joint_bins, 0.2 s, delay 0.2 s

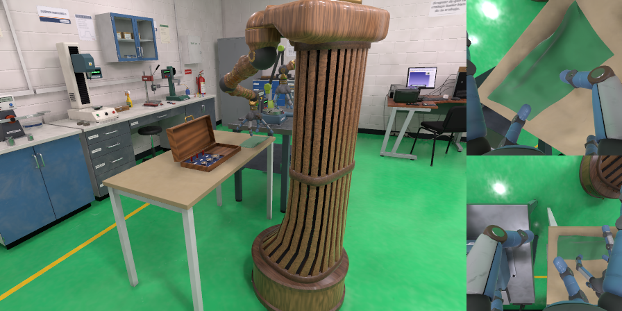R joints 72 103 -115 108 95 -62 -36, 592 -491 251, 0 0 -100, 38 93 0, 60, tips 0 -40 179, 146 0 157, 0 40 178, -147 0 157. L joints -9 71 -98 59 77 -73 5, 653 -232 79, 0 0 -100, -39 92 0, 84, tips 0 52 179, 146 0 157, 0 -52 179, -146 0 157. Torso joints 466. Base. Camera -815 1125 641, 74 -57 -35, -62 -78 -4

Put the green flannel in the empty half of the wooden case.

128 128 128 128 128 128 128 78 128 128 128 128 128 128 128 128 128 128 128 128 124 122 127 118 127 134 123 110 128 128 128 128 128 128 128 128 128 128 128 128 127 128 128 128
